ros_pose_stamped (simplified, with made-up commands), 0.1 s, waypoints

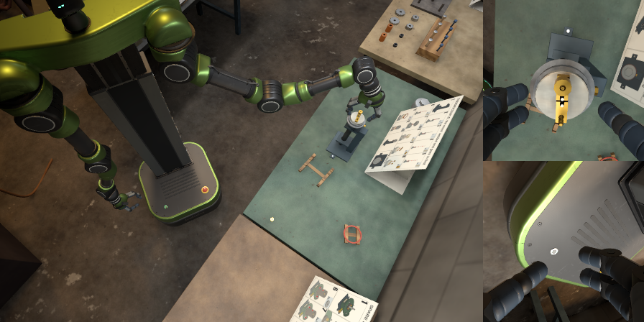R 100 -253 403, -4 54 -84, -72 57 40, 29, tips 0 -24 145, 12 23 147, -12 23 146. L 391 838 1022, 0 0 -100, 81 59 0, 65, tips 0 42 146, 12 -41 147, -12 -40 147. Base. Camera 788 142 2042, -37 15 -92, 41 91 -2
right_pose: {position: {x: 0.0998, y: -0.2526, z: 0.4034}, orientation: {x: -0.383, y: 0.881, z: 0.264, w: 0.091}}
right_gripper: {position: 0.0294}
right_thumb: {thumb_x: 0.0000, thumb_y: -0.0238, thumb_z: 0.1448}
right_index: {index_x: 0.0115, index_y: 0.0227, index_z: 0.1465}
right_middle: {middle_x: -0.0115, middle_y: 0.0225, middle_z: 0.1463}
left_pose: {position: {x: 0.3909, y: 0.8377, z: 1.0223}, orientation: {x: 0.455, y: 0.890, z: -0.001, w: 0.000}}
left_gripper: {position: 0.0654}
left_thumb: {thumb_x: 0.0000, thumb_y: 0.0418, thumb_z: 0.1456}
left_index: {index_x: 0.0115, index_y: -0.0409, index_z: 0.1468}
left_middle: {middle_x: -0.0115, middle_y: -0.0403, middle_z: 0.1465}
base: {forward: 0.0000, left: 0.0000, turn_left: 0.000}

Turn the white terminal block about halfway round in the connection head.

right_pose: {position: {x: 0.0995, y: -0.2528, z: 0.4029}, orientation: {x: -0.384, y: 0.880, z: 0.266, w: 0.092}}
right_gripper: {position: 0.0289}
right_index: {index_x: 0.0115, index_y: 0.0228, index_z: 0.1465}
right_middle: {middle_x: -0.0115, middle_y: 0.0226, middle_z: 0.1462}
left_pose: {position: {x: 0.3906, y: 0.8384, z: 1.0046}, orientation: {x: 0.455, y: 0.890, z: 0.000, w: 0.000}}
left_gripper: {position: 0.0659}
left_thumb: {thumb_x: 0.0000, thumb_y: 0.0419, thumb_z: 0.1455}
left_index: {index_x: 0.0115, index_y: -0.0413, index_z: 0.1468}
left_middle: {middle_x: -0.0115, middle_y: -0.0406, middle_z: 0.1465}
base: {forward: 0.0000, left: 0.0000, turn_left: -0.001}
